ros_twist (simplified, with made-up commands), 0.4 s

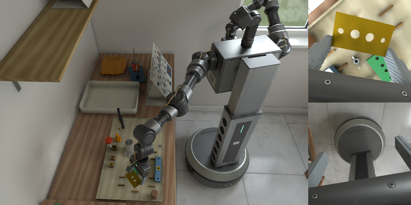R 377 -87 996, 0 0 -100, 0 -100 0, 110. L -415 747 905, -12 24 -96, 91 42 0, 86. Base. Camera -987 758 2063, 67 -13 -73, -22 -98 -2

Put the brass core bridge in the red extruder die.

right_twist: {linear: {x: 0.000, y: 0.000, z: 0.000}, angular: {x: 0.00, y: 0.00, z: 0.00}}
right_gripper: {position: 0.110}
left_twist: {linear: {x: 0.180, y: 0.092, z: 0.057}, angular: {x: 0.01, y: 0.01, z: -0.09}}
left_gripper: {position: 0.080}
cmd_vel: {linear: {x: 0.000, y: 0.000}, angular: {z: 0.000}}
